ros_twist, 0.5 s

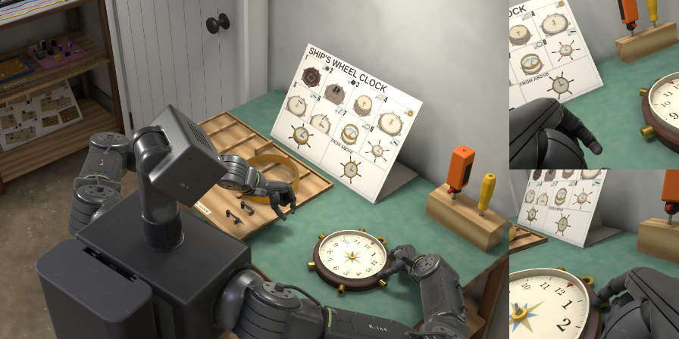R 570 -193 833, -13 66 -74, 98 20 1, 41, tips 17 3 104, 15 75 106, 5 37 61, -8 34 54, -18 33 49. L 540 78 872, 3 -39 -92, -98 16 -10, 8, tips 13 -24 105, 13 -54 105, 5 -36 63, -8 -33 56, -18 -33 50. Base. Camera -530 -652 2054, 61 48 -63, 61 -79 -1

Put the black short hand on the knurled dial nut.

right_twist: {linear: {x: 0.000, y: 0.000, z: 0.000}, angular: {x: 0.00, y: 0.00, z: 0.00}}
right_gripper: {position: 0.038}
right_thumb: {thumb_x: 0.000, thumb_y: 0.000, thumb_z: 0.000}
right_index: {index_x: 0.000, index_y: 0.000, index_z: 0.000}
right_middle: {middle_x: 0.000, middle_y: 0.000, middle_z: 0.000}
right_ring: {ring_x: 0.000, ring_y: 0.000, ring_z: 0.000}
right_little: {little_x: 0.000, little_y: 0.000, little_z: 0.000}
left_twist: {linear: {x: -0.007, y: 0.122, z: 0.002}, angular: {x: -0.23, y: 0.10, z: 0.61}}
left_gripper: {position: 0.010}
left_thumb: {thumb_x: 0.000, thumb_y: 0.000, thumb_z: 0.000}
left_index: {index_x: 0.000, index_y: 0.000, index_z: 0.000}
left_middle: {middle_x: 0.000, middle_y: 0.000, middle_z: 0.000}
left_ring: {ring_x: 0.000, ring_y: 0.000, ring_z: 0.000}
left_little: {little_x: 0.000, little_y: 0.000, little_z: 0.000}
cmd_vel: {linear: {x: 0.000, y: 0.000}, angular: {z: 0.000}}
